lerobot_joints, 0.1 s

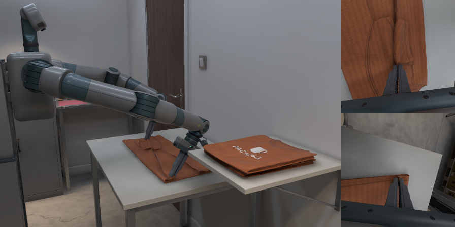R joints 74 35 -100 57 102 -97 -68, 585 -367 829, -54 0 -84, -84 0 54, 4. L joints 82 16 -112 55 -68 83 -56, 654 166 841, -38 0 -93, -93 0 38, 4. Torso joints 775. Base. Camera 61 -1531 1411, 40 89 -23, 91 -41 -1
{"right_j1.pos": 74.2, "right_j2.pos": 35.2, "right_j3.pos": -100.3, "right_j4.pos": 57.5, "right_j5.pos": 101.8, "right_j6.pos": -96.8, "right_j7.pos": -68.5, "right_grip.pos": 3, "left_j1.pos": 81.9, "left_j2.pos": 16.5, "left_j3.pos": -112.2, "left_j4.pos": 54.7, "left_j5.pos": -68.5, "left_j6.pos": 83.3, "left_j7.pos": -55.5, "left_grip.pos": 3, "t1.pos": 775.0, "forward.pos": 0.0, "left.pos": 0.0, "turn_left.pos": 0.0}

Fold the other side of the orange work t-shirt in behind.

{"right_j1.pos": 74.2, "right_j2.pos": 34.9, "right_j3.pos": -100.3, "right_j4.pos": 56.9, "right_j5.pos": 101.9, "right_j6.pos": -97.1, "right_j7.pos": -68.7, "right_grip.pos": 0, "left_j1.pos": 81.9, "left_j2.pos": 16.3, "left_j3.pos": -112.1, "left_j4.pos": 54.4, "left_j5.pos": -68.4, "left_j6.pos": 83.5, "left_j7.pos": -55.7, "left_grip.pos": 0, "t1.pos": 775.0, "forward.pos": -0.1, "left.pos": 0.0, "turn_left.pos": 0.0}
